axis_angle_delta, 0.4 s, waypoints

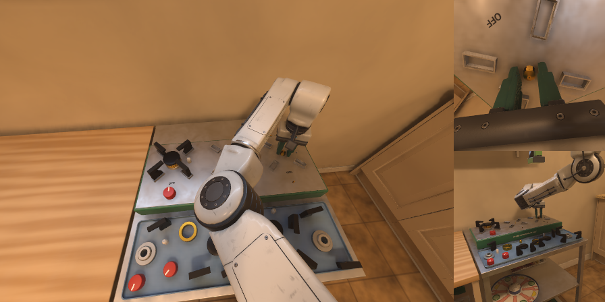R 879 56 871, -1 -1 -100, 10 100 -1, 26. Base. Head 10 54. Camera 514 208 1329, 58 10 -81, 17 -98 0

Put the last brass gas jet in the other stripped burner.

position: -3.8 2.9 5.1; rotation: 0.02 0.00 1.00 25.0; gripper: 3.1
